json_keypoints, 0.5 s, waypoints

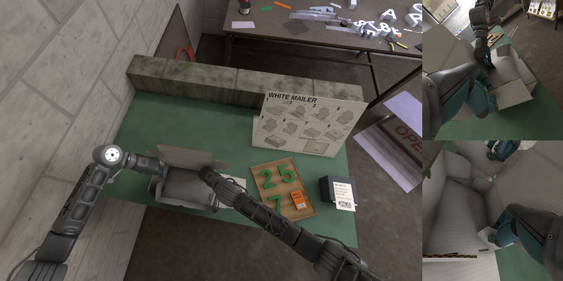R 403 -3 903, 19 -5 -98, 72 69 11, 0, tips 14 40 123, 17 52 126, 7 45 63, -10 43 55. L 424 216 982, 0 0 -100, 9 100 0, 0, tips 16 -33 108, 20 -47 107, 7 -44 63, -10 -42 56. Base. Head -5 66. Camera 220 -6 1737, 41 -4 -91, -9 -100 0
{"right": {"points": [379.8, 2.6, 1020.6, 395.6, -9.9, 901.9, 410.0, 3.8, 904.1], "thumb": [13.7, 40.3, 123.4], "index": [16.6, 51.6, 125.5], "middle": [6.6, 45.1, 63.0], "ring": [-10.3, 42.7, 54.6]}, "left": {"points": [423.4, 215.8, 1101.8, 424.8, 225.8, 981.8, 423.1, 205.9, 981.8], "thumb": [16.1, -32.8, 108.1], "index": [19.7, -47.4, 107.1], "middle": [6.7, -44.1, 63.0], "ring": [-9.9, -42.2, 55.9]}, "base": [0.0, 0.0, 0.000], "head": [-0.088, 1.151]}

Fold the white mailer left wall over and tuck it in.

{"right": {"points": [378.9, 2.2, 1007.2, 391.2, -10.7, 888.1, 405.5, 3.2, 889.7], "thumb": [19.2, 68.5, 109.9], "index": [22.9, 21.4, 108.8], "middle": [6.6, 45.1, 62.9], "ring": [-10.2, 43.2, 55.4]}, "left": {"points": [417.7, 195.7, 1102.0, 419.0, 205.2, 981.9, 417.3, 185.2, 982.0], "thumb": [18.7, -46.5, 97.8], "index": [23.6, -32.0, 93.8], "middle": [6.7, -44.1, 62.9], "ring": [-9.8, -41.9, 56.7]}, "base": [-0.2, -0.2, 0.000]}
